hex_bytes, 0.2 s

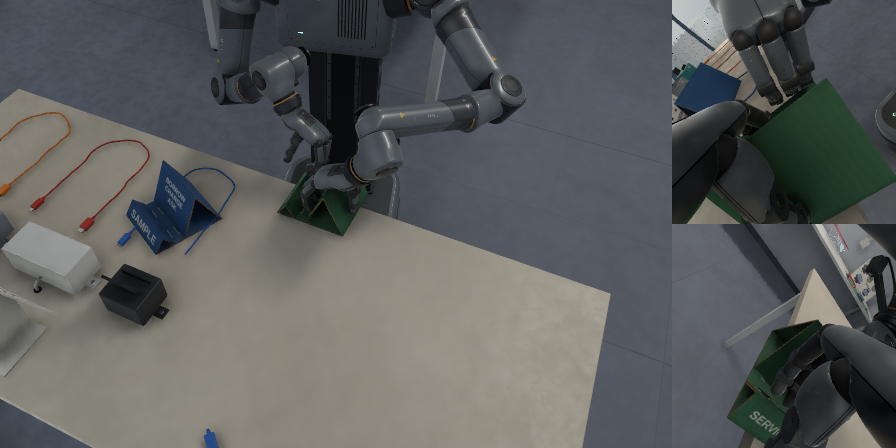R -46 935 953, -9 97 -25, 89 -4 -45, 45, tips 10 -12 121, 24 51 122, 6 47 120, -14 58 121. L 3 956 858, 0 100 -1, 92 0 -40, 67, tips 16 -4 123, 27 -88 124, 6 -88 124, -16 -87 121. Camera 1771, 1 77 64, 100 -1 0

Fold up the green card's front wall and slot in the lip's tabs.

6F968077A8008008009378008148078008008008008008008008008007257F37E980080080074D800800800800800800800800800800800800
